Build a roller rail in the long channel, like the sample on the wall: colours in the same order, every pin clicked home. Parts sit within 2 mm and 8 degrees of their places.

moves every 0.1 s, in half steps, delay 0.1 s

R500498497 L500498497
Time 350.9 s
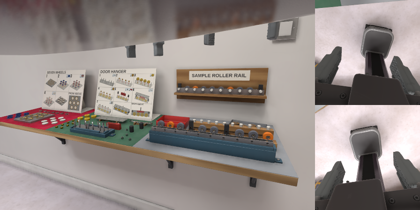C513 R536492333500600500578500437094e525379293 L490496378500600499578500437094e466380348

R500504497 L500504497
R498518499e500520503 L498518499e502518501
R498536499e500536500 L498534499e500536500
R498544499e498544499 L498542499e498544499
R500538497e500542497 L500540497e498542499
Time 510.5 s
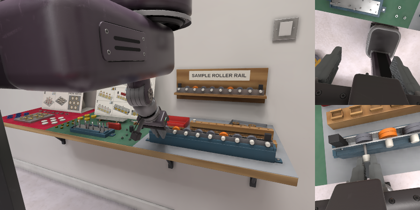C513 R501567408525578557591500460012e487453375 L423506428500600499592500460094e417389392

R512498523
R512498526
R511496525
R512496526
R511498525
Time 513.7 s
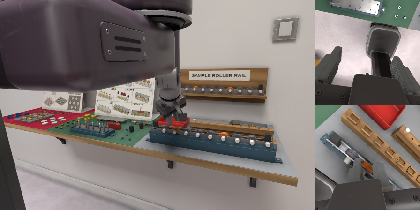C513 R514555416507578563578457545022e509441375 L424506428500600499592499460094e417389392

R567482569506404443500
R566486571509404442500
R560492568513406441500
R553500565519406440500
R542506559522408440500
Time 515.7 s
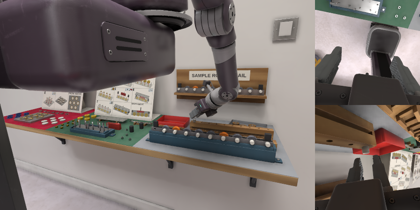C513 R538561449458561567415499447022e538472375 L424506428500600499592500460094e417389392

R498504499
R498510499
R498514499
R498514499
R498512499
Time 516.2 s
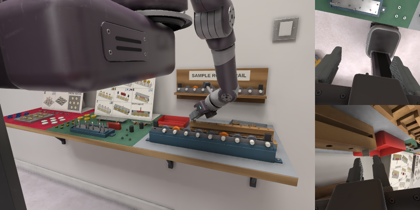C513 R538564449458561567415499448022e538474375 L424506428500600499592500460094e417389392

hold
R500500497500500500478
hold
hold
hold
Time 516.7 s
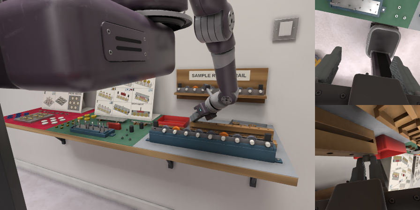C513 R538565449458561567415499448012e538476375 L424506428500600499592500460094e417389392

hold
R498494499
R498490499
R498484499
R498478499
R498468499
R497462497
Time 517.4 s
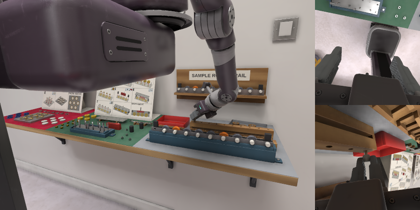C513 R538563449458561567415499448012e538473375 L424506428500600499592500460094e417389392

R497456495
R491454492495506506500
R479460482486522517500
R465466471476542532500
R457474461467560546500
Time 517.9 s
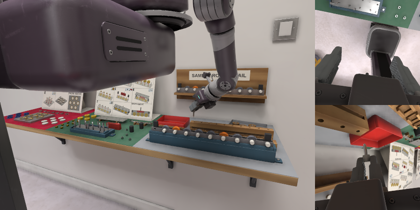C513 R537553448459562567413495452012e536460374 L424506428500600499592500460094e417389392

R452484455464574556500
R444492448463584560500
R439498442463588563500
R435504435467588564500
R430510431472590562500
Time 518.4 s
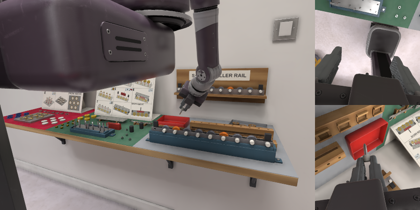C513 R523548434475569568421445527012e526444371 L424506428500600499592500460094e417389392

R430514431476592560500
R433518436480594559500
R437520442484594560500
R440524447488594558500
R443528453494596557500e419518516 Le498500499
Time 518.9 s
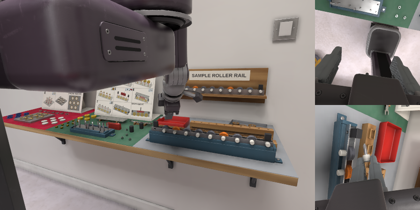C513 R506552417493575566507435575012e509440370 L423506427500600499592500460094e417389392

R448530459498596556500
R456534468501596555500
R463534479504598555500
R471534491508598553500
R479530500510594550500
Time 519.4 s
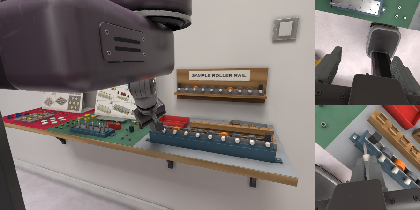C513 R493561408511578562588464530012e487447372 L423506428500600499592500460094e417389392

R488524505513584544500
R492516506513566534500
R496508505509542520500
R500502503504520511500
R502500501502508504500
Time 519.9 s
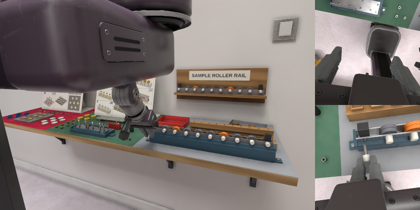C513 R490567409524578557593498463012e478453372 L423506428500600499592500460094e417389392

hold
hold
R503498500
R503498503
R505498509
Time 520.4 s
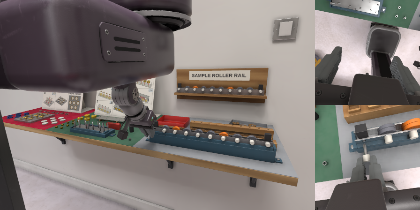C513 R490567410525579557592500460012e478453372 L423506428500600499592500460094e417389392

R508498515
R512498517
R512498520
R510498522
R512498523
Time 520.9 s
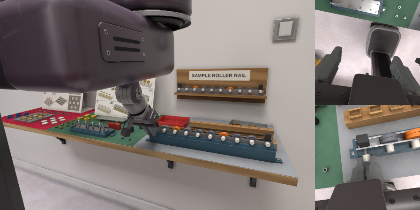C513 R492567414525579556592500460012e480453374 L423506427500600499592499460094e417389392

R510498522
R511498525
R509500520
R507498514
R505498509
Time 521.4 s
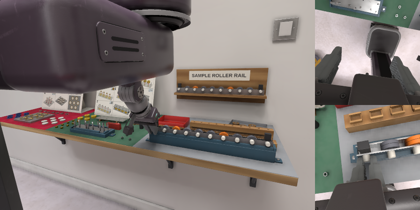C513 R493567416525579556592499460012e482453375 L423506427500600499592499460094e417389392

R502500504
R500500497
R499500494
hold
R499498494
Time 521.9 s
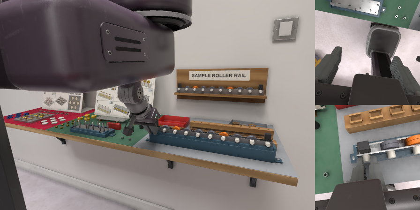C513 R493567416525578557592500460012e481453375 L423506428500600499592500460094e417389392

hold
hold
R500498497499500502510
hold
R500498497
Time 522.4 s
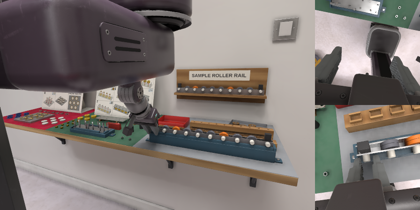C513 R493567416525579556592500460022e481453375 L423506428500600499592500460094e417389392

hold
R500498497
R499488494
R498476490
R493454481
R489436475501500498528
